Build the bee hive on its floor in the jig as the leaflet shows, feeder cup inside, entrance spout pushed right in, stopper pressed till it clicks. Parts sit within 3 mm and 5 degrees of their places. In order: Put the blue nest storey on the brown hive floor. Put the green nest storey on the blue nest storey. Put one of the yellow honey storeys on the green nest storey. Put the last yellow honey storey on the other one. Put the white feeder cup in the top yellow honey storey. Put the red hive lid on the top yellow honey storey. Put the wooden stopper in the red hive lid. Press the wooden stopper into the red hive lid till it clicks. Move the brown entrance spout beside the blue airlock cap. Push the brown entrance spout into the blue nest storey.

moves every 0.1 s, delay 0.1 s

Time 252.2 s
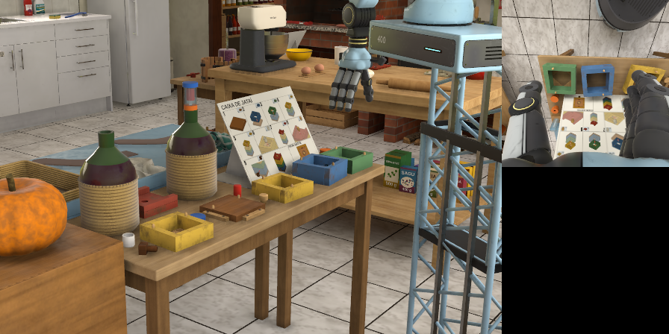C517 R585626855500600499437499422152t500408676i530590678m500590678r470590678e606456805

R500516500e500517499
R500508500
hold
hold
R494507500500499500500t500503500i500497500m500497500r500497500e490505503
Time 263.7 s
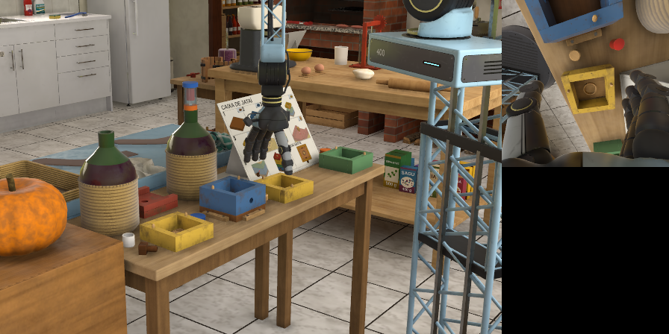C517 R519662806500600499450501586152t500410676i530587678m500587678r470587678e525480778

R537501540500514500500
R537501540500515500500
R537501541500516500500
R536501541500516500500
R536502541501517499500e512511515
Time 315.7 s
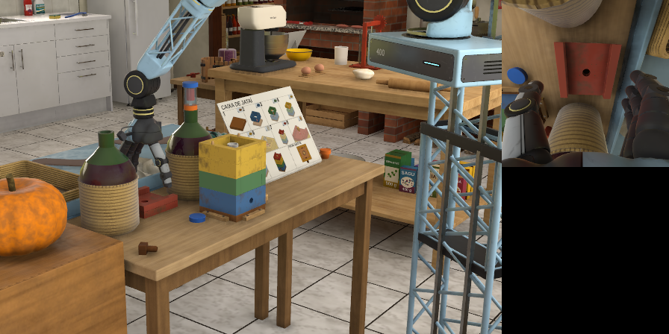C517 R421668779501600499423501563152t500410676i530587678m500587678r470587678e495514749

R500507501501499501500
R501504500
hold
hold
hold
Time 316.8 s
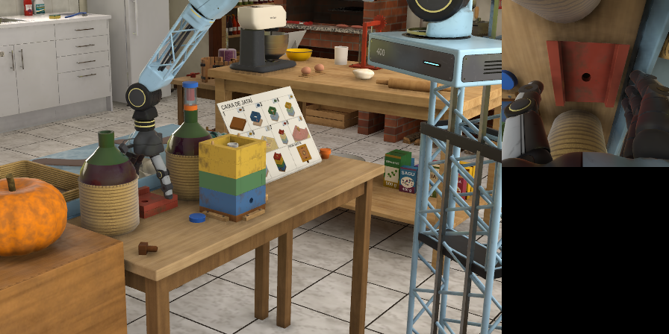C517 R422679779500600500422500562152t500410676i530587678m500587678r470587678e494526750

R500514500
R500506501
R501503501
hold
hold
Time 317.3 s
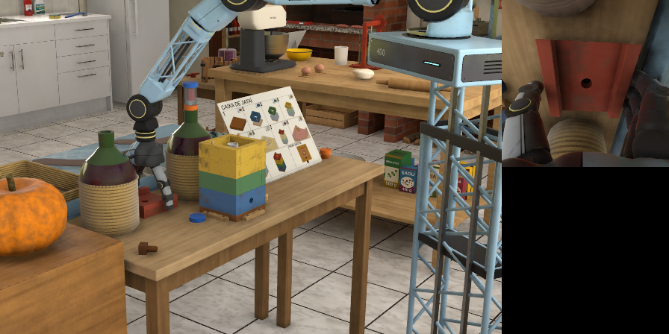C517 R422684780500600500422500562152t500410676i530587678m500587678r470587678e494530750

hold
Rt500504500i500496500m500497500r500497500
Rt500507500i500493500m500494500r500493500
Rt500510500i500491500m500491500r500491500
Rt500510500i500490500m500490500r500490500
Rt500508500i500501500m500490500r500502500
Rt500502502i500498501m500500501r500499501
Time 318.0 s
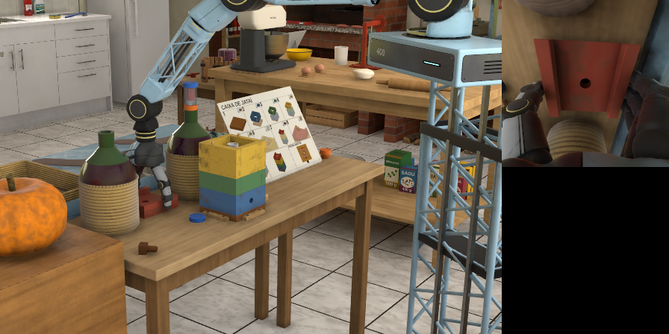C517 R422684780500600500422500562136t500418676i530578678m500578678r470578678e494530750

Rt500515505i500492502m500495502r500492502
Rt500527505i500484503m500487503r500484503
Rt500531505i500484503m500485503r500484503
Rt500532503i500482502m500483502r500482502
R499495500500499500500
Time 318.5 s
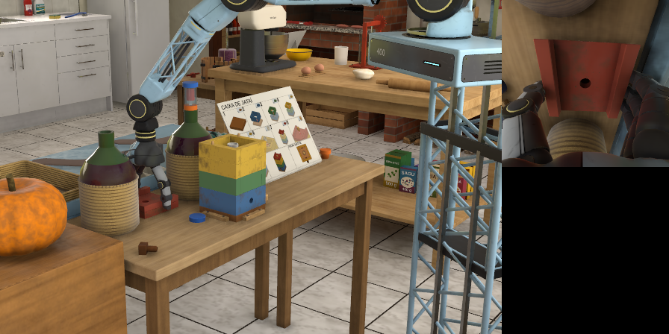C517 R422684779500600500422500562134t500420677i530577679m500578679r470578679e494530750

R499485500500498500500
R500471500500496501500
R501458499500495501500
R500450500500494500500
R500446500500493499500
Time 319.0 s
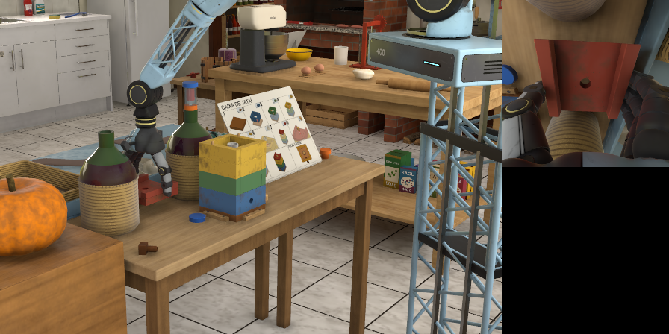C517 R422669779499600500418499557134t500420677i530578678m500578679r470578678e495514750

R503444499500491499500
R508443498500489499500
R515445496500485499500
R522450495500481499500e522448509
R531455493499476499500e526449512
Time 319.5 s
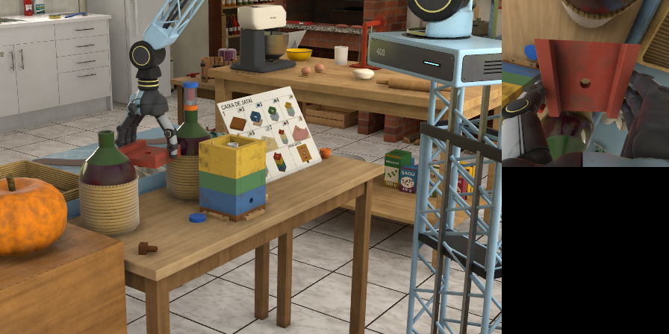C517 R427641778499600501407499536134t500420677i530578678m500578678r470578678e503487751

R539461491499472499500e528450511
R544466491500469499500e530453512
R548471493500468499500
R551478497500467498500
R554485501499465498500
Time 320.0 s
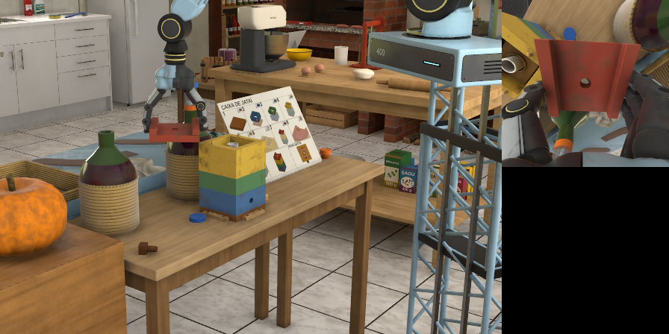C517 R447626774498600501401498487134t500420677i530578678m500578678r470578678e515467756

R555493502499465498500
R556498503499465499500
R551501502500468499500
R542503501500474499500
R529504500500481499500
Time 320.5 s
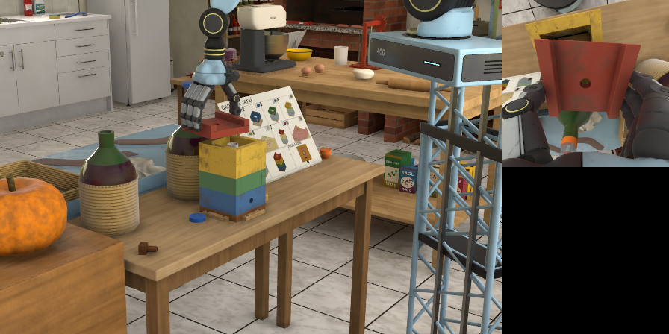C517 R476623775499600500429499429134t500420677i530578678m500578678r470578678e534454766

R519504500500488499500
R511502501499494499500
R506501500499498499500
hold
R500500499
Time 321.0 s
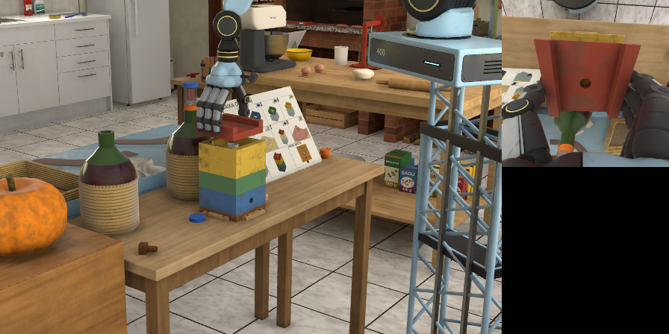C517 R482625775500600499438499421134t500420677i530578678m500578678r470578678e536453769

hold
hold
hold
R501500499500499500500
R502501498
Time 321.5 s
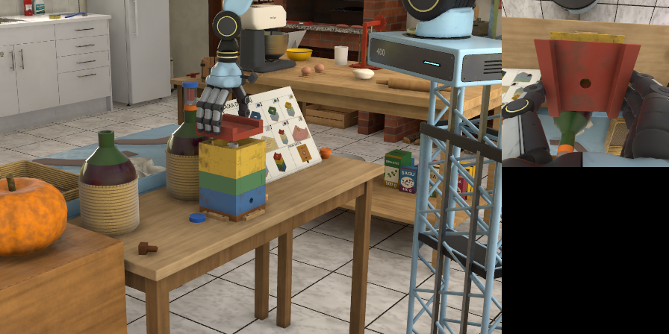C517 R482625775500600499438499421134t500420677i530578678m500578678r470578678e536454769

R503502497
R503502497
R503502497
R504502497
R504502497
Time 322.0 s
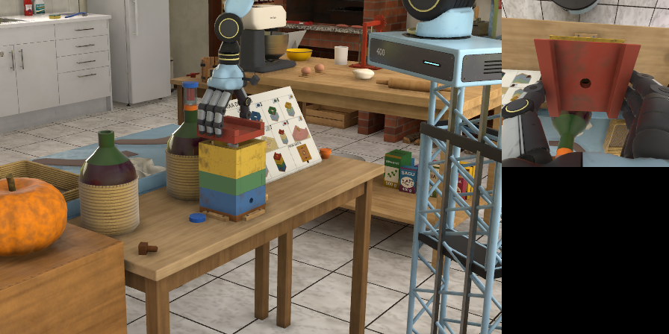C517 R484627774500600499439499421134t500420677i530578678m500578678r470578678e535454768

R503503498
R501504498
R500504499t500530503m500482503r500481503
R500504500
R500504500
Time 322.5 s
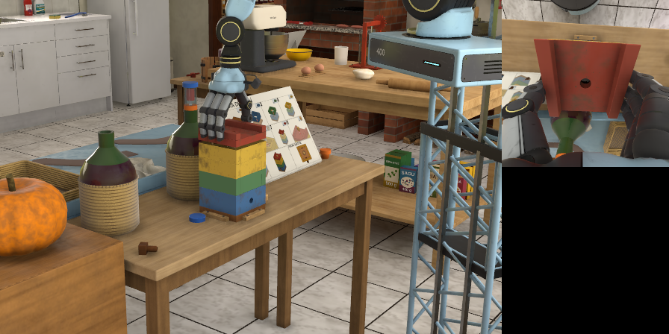C517 R484629773500600499439500421134t500420677i530578678m500578679r470578678e534455768

R500504500
R500504500
R500503499
hold
hold
Rt500515503i500491502m500491502r500491502
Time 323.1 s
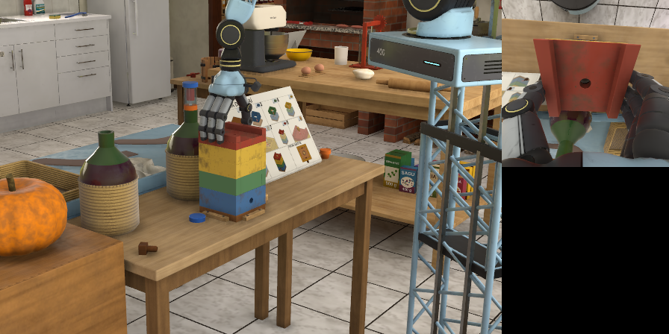C517 R484631773500600499439499421134t500420677i530577678m500577679r470577679e533456768

R501500500t500501500i500501500m500501500r500501500
Rt500499500
hold
R500498499i500500501m500500501r500500501
R500496500t500500501i500501500m500501500r500501500
R500491500t500496500i500505500m500505500r500505500
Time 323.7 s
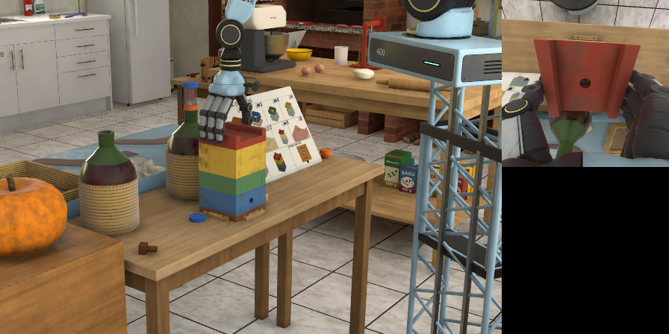C517 R484630773500600499439499421139t500417676i530580678m500580679r470580679e533456768

R500486500t500492500i500508500m500508500r500507500
R500480500t500494500m500506500
R501476500t500497500r500503500
R500479500
R500486500500500499500
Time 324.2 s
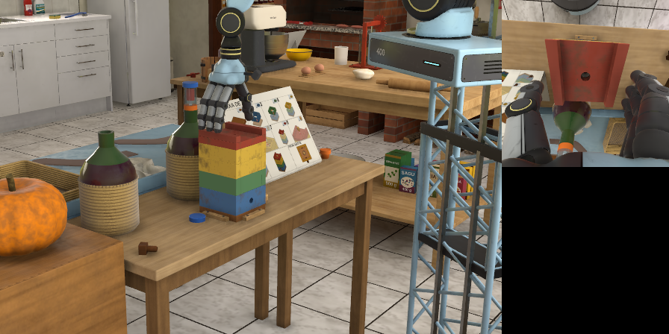C517 R485621773500600500439499421152t500410676i530588678m500587679r470587678e538450767

R500493500
hold
hold
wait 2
Ri500506498m500501500r500506498
Rt500499500i500518492m500502500r500519492
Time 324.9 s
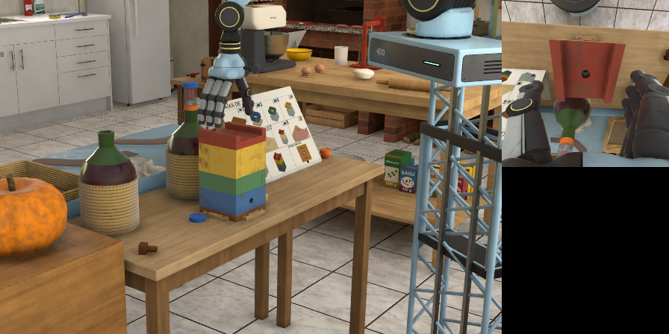C517 R485619773501600499439500421152t500410676i530588678m500587679r470588678e540448767

Rt500498500i500524488m500502500r500524488
Rt500497500i500529482m500502500r500523486
Rr500518487
Ri500512491r500513490
Rr500508494
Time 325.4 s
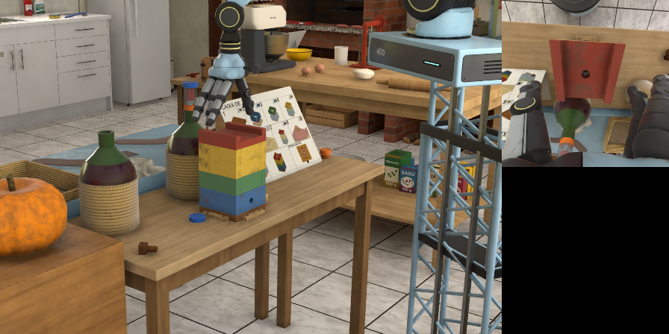C517 R485619773501600499439500421152t500407676i530622659m500591678r470619662e540448767

Rr500504497
R501499500500501500500t500503500m500498500
R503495504501506501500t500506500m500495500
R507491509501512501500t500508499m500492499
R511486513501519502500t500509499m500490499
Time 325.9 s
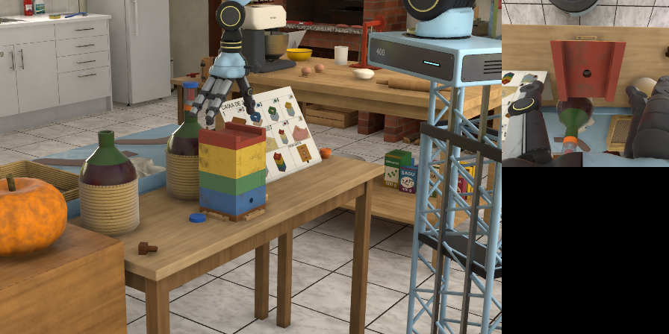C517 R485617774500600500434500424152t500412677i530623658m500586679r470625657e540447766

R515483517502525502500t500510499m500490499
R517483519502530502500t500509500m500490500
R517486519503532502500t500508500m500490500e508485487
R517492519503532501500t500506500m500490500e502490486
R516497519503532501500t500506499m500489500
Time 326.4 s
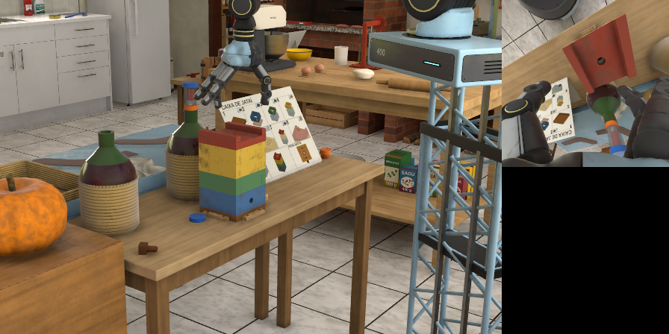C517 R494610784498600505404499471119t500426676i530623658m500568678r470625657e545438759

R515503517503532500500t500507499m500489500
R515508516503532500500t500508499m500489500
R515515515503532499500t500508500m500489500
R515520515503532499500t500508500m500489500
R514525513503532499500t500509500m500488500
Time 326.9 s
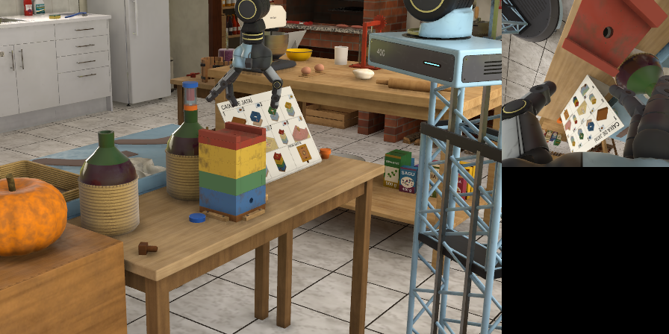C517 R502615793503599510404500530092t500436676i530623658m500552678r470625657e537441754

R514528512503533499500t500509500m500488500
R514529512503532498500t500510500m500488500
R514530513503532498500t500509500m500489500
R514530513503532497500t500509500m500495500
R514530514502532497500t500510500m500496500
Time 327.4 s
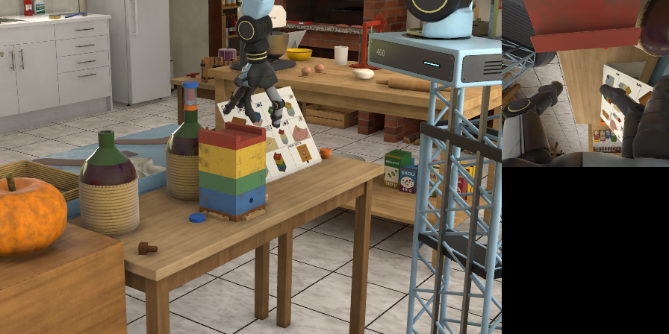C517 R509629799512599511433500575065t500448676i530623658m500536678r470625657e526452753

R514529513502532497500t500511500
R514529513502532498500t500512500
R512527511501532498500t500502500i500501499m500495499
R511526510501532497500t500510498i500499501m500482495r500497503
R510524508500532497500t500502500i500502498m500501500r500500499
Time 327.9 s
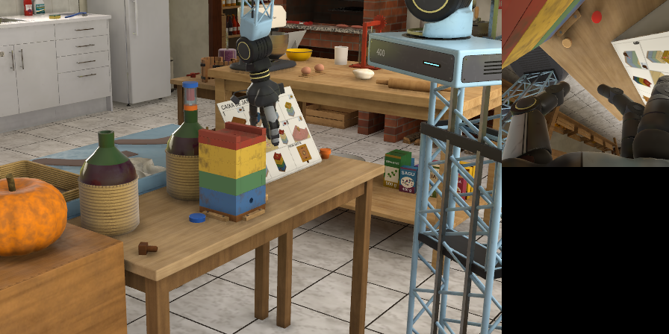C517 R516643806521598503487500599048t500460676i530623659m500531677r470625657e516468758

R508523506500532497500t500502500i500502498m500503501r500500499
R507520505500533498500t500501501m500510503r500502498e497525515
R505518503500533498500i500503497e498524515
R503516501499532498500e500520514
R502515498498532498500m500501500e500520513
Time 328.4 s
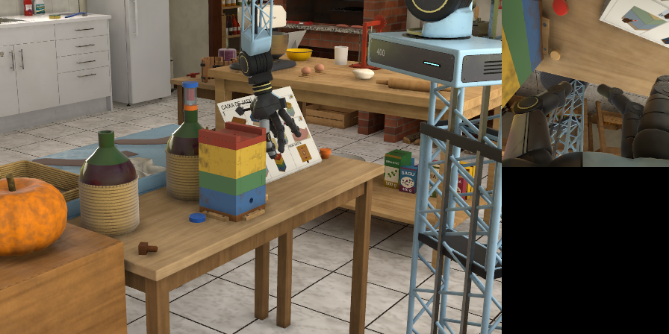C517 R519655808524596487550499587046t500464676i530622659m500533678r470625656e512485765

R500513497498532498500e502517513
R499512496498532498500e504515514
R498512494498532499500
R497512492498533500500
R495513489499533500500
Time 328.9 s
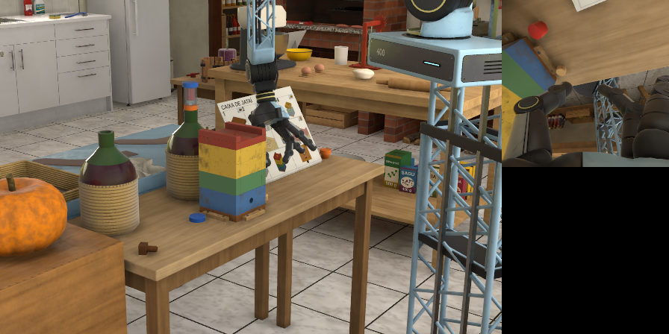C517 R518662805514595472590499544046t500464676i530622659m500533678r470625657e514493772

R494515486499533500500
R491517481500532501500
R489517478501531501500
R489515478502527501500
R489513479502521500500
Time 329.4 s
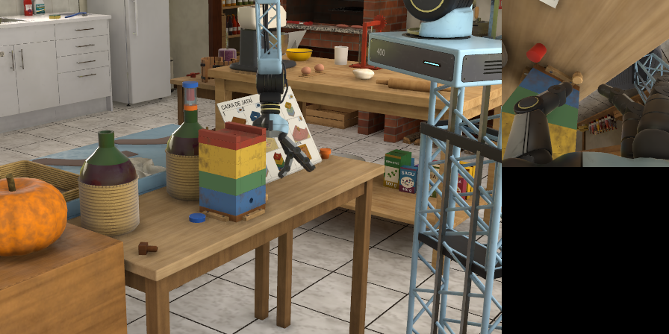C517 R514670796499595469600499493046t500464676i530622659m500534678r470625657e516496776

R491510484502514500500
R493507489502509500500
R496503493501505500500
R499501497
hold
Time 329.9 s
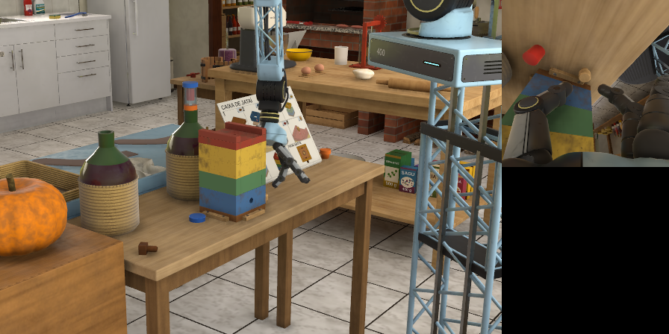C517 R510674790493596472596499473046t500464676i530622659m500534678r470625657e515496776

R500500500500500501500
R500500499
hold
hold
hold
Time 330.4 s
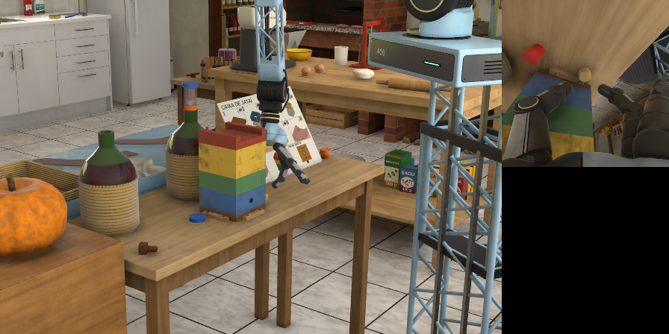C517 R510674790492596472596500473046t500464676i530622659m500534678r470625657e516496777

R500504501
R500508501
R500513500
R500515500
R500515500
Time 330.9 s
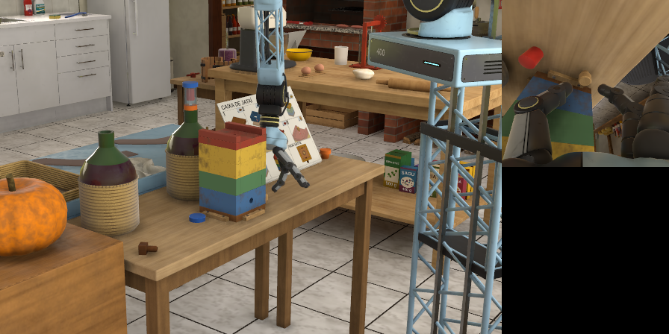C517 R510678790493596472596500473046t500464676i530622659m500534678r470625657e516499778

R500513500
R500510500
R500506500
R500503500
hold
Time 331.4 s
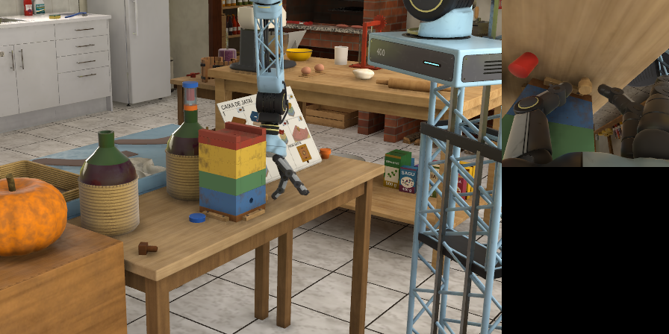C517 R510683790492596472596500473046t500464676i530622659m500534678r470625657e516505779

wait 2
Rt500504500i500503497m500496500
Rt500507500m500493500
Rt500510500m500490500
Rt500511500i500503497m500489500
Rt500503499m500496499
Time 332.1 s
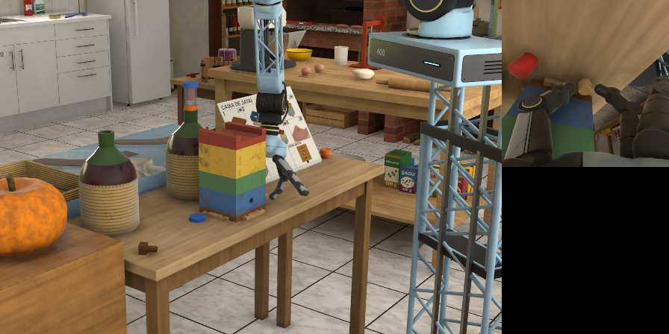C517 R510683790492596472596500473027t500473676i530621660m500524678r470625657e516505779

Rt500512496i500501499m500483494r500495504
Rt500521492i500498502m500469486r500493506
Rt500528488i500494505m500460479r500493506
Ri500492506r500492506
Ri500492506r500492506
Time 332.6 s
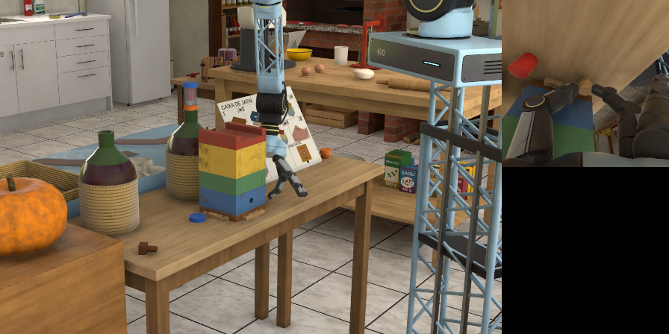C517 R510683790492596472596500473020t500477675i530615665m500521677r470617663e516505779

R501495501i500494504r500492505
R502486502i500494504r500492505
R504474504500499500500i500495503r500492505
R505463505500498500500i500495503r500492505
R504456505500496499500i500496502r500492505
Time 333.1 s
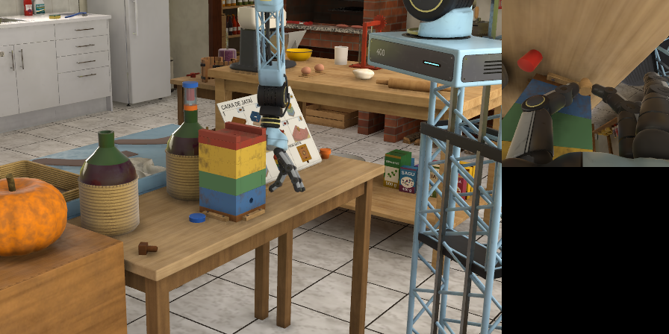C517 R511674792492596473597500474020t500477675i530606671m500521677r470604671e517496778

R504451505500495499500i500496502r500491504
R503448504500495499500i500496502r500494503
R503447504499494500500i500495502r500495502
R502447503499493500500
R500447503499492499500i500496502
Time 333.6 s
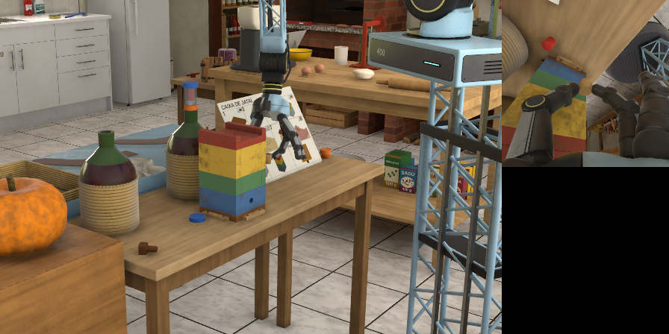C517 R513647794495596472599500483020t500477675i530599674m500521677r470595676e519474768

R496448500499491499500i500496502
R493448498500490499500
R489450494500489499500
R482452489499487499500
R475461480499486499500
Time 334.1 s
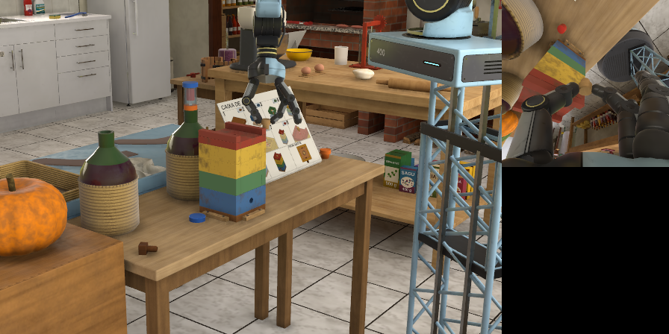C517 R509623793500596472600500499020t500477675i530595676m500521677r470595676e521459756

R469474472500487499500
R466489465500489499500
R465503462499492500500
R470514468499494500500
R477520478
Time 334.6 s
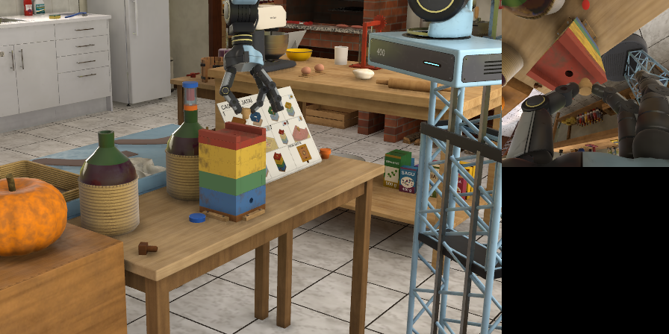C517 R492616776506596472598499519020t500477675i530595676m500521677r470595676e516453738

R484519487
R491515493
R496509497
R499505499
R499502499500501501500
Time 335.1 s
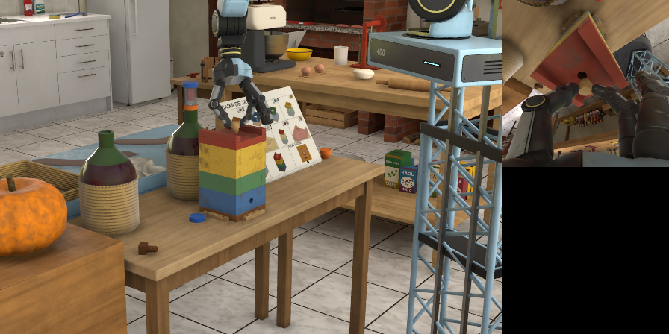C517 R487623772506596472598499520020t500477675i530595676m500521677r470595676e512458737

hold
hold
hold
R499501501
R498502502
R497502502
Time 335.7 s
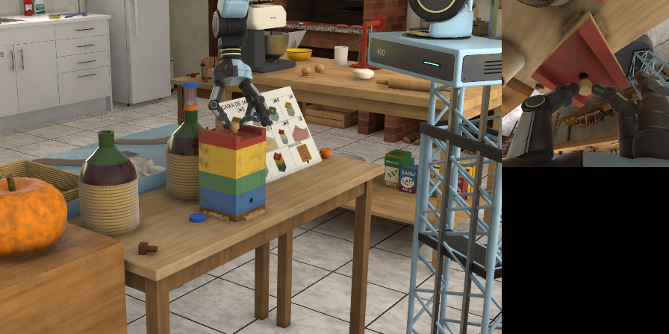C517 R487624772506596472598500519020t500477675i530595676m500521677r470595676e511459738

R496502502
R496503502
R498505501
R499506501
R500506500
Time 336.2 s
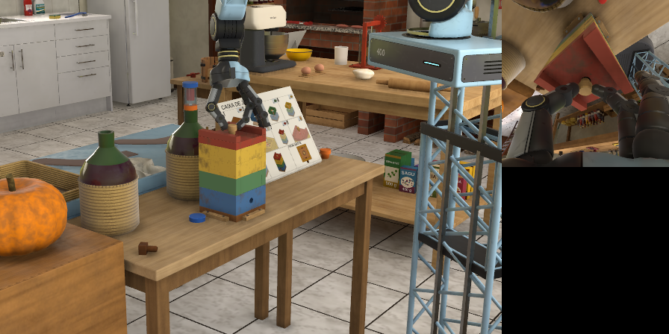C517 R485625773506596472598500519020t500477675i530595676m500521677r470595676e510461738

R500505500
R500505500
R500504500
hold
hold
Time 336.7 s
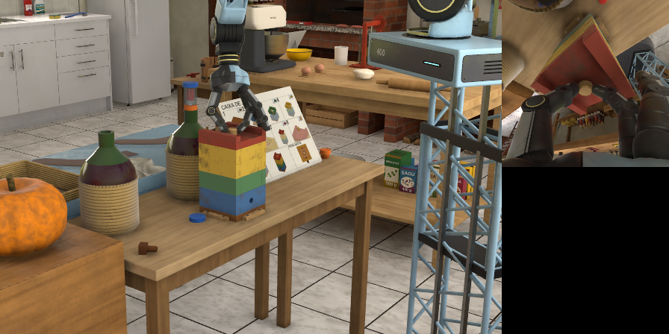C517 R485628773506596472598500519020t500477675i530595676m500521677r470595676e510463739

R500501500t500520492m500469486
R500502500t500507498m500489497
Rt500499500m500500501
Rm500500499
Rt500499500m500500499
R500500500t500499500m500500499
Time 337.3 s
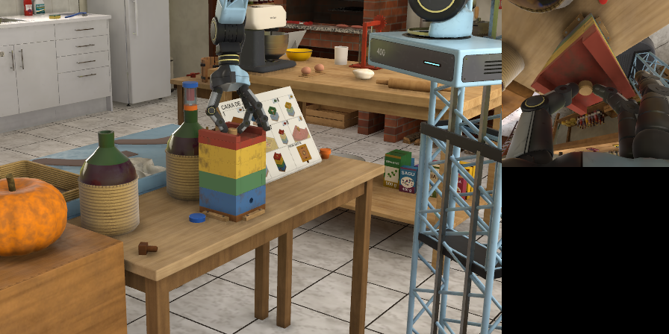C517 R485628773505596472598500519024t500476675i530595676m500523678r470595676e510463739

R500496500t500496500m500501499
R500492499t500491501i500510495m500506500r500510495
R499486499501500500500t500490501i500517491m500508501r500519489
R499484499502500500500t500494501i500519489m500505501r500520488
R494488497507500503500t500498500i500515490r500518488
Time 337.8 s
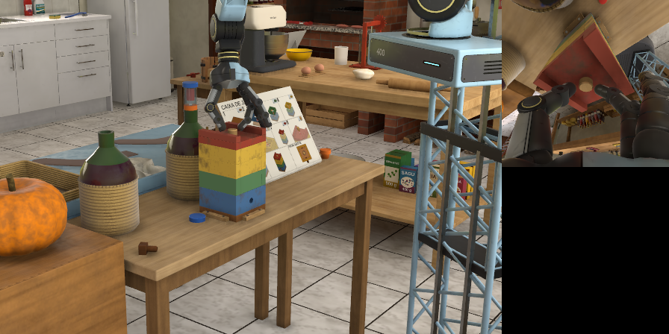C517 R485624773505596473598500519038t500468676i530608670m500530678r470607669e511459737

R490494495513501507500i500510493r500512491
R487496494516501508500i500506495r500508494
R488497494516500508500i500505496
R491501496512500506500i500505496r500502498
R495505498507500503500i500505496
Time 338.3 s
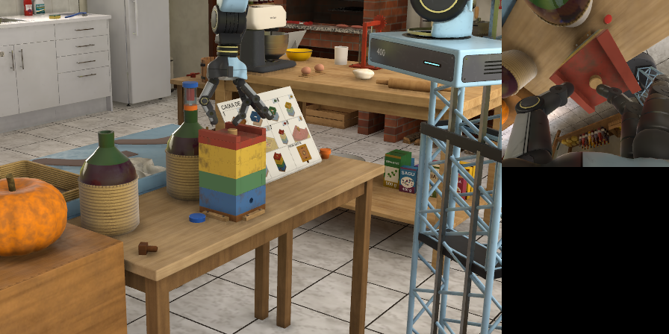C517 R479621771494600495598507519040t500467675i530621660m500530678r470624657e514451727

R499508500r500501499
R499508499r500503497
R500508499
R499509499500500501500r500504496
R499510499m500502502
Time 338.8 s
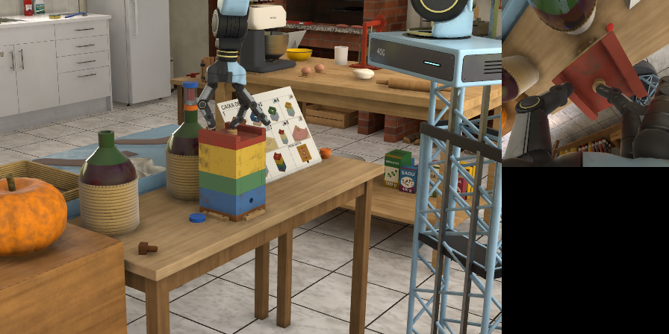C517 R479624771493600499598507519038t500467675i530624657m500529676r470621660e512453727

R498511499r500503497
R498511499m500503503
Rt500500501m500504504
Rr500503497
Rm500504505
R498509499t500498501m500507505r500503497
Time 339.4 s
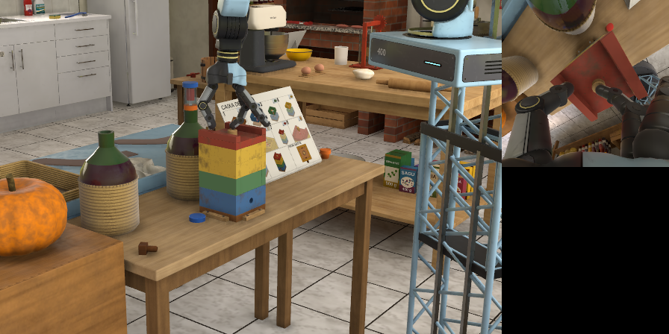C517 R479624771493600499598507519038t500467676i530624657m500529676r470619662e512453727

R498500499t500497501m500508505r500503497
R498490498m500509505r500503497
R498482497t500499500m500509504r500503497e511485497
R497477494500498501500m500502500r500503497
R491480481500492500500m500497497
